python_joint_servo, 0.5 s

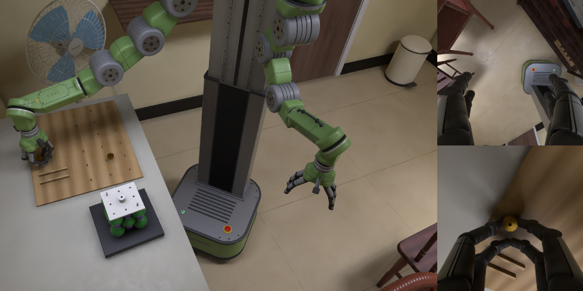R joints 41 40 6 33 151 95 -59, 498 -555 845, 0 0 -100, -98 18 0, 18, tips 18 -17 146, 18 18 146, -18 6 142, -18 -6 142. L joints 40 -35 72 75 59 -147 109, 334 410 987, 0 0 -100, 0 -100 0, 126, tips 18 74 147, 18 -74 147, -18 -74 147, -18 74 147. Torso joints 821. Base. Camera 1144 317 1993, -65 -19 -74, -37 93 8
right.servo_j([0.709, 0.700, 0.106, 0.584, 2.641, 1.665, -1.030])
right.gripper.move(0.018)
right.move_thumb(0.018, -0.017, 0.146)
right.move_index(0.018, 0.018, 0.146)
right.move_middle(-0.018, 0.006, 0.142)
right.move_ring(-0.018, -0.006, 0.142)
left.servo_j([0.702, -0.609, 1.257, 1.313, 1.036, -2.567, 1.904])
left.gripper.move(0.126)
left.move_thumb(0.018, 0.074, 0.147)
left.move_index(0.018, -0.074, 0.147)
left.move_middle(-0.018, -0.074, 0.147)
left.move_ring(-0.018, 0.074, 0.147)
torso.move(0.821)
base.move(0.000, 0.000, 0.000)

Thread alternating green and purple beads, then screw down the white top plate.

right.servo_j([0.708, 0.630, 0.190, 0.651, 2.593, 1.774, -1.076])
right.gripper.move(0.004)
right.move_thumb(0.018, -0.002, 0.140)
right.move_index(0.018, -0.005, 0.137)
right.move_middle(-0.018, -0.004, 0.136)
right.move_ring(-0.018, 0.004, 0.137)
left.servo_j([0.703, -0.610, 1.257, 1.313, 1.036, -2.567, 1.903])
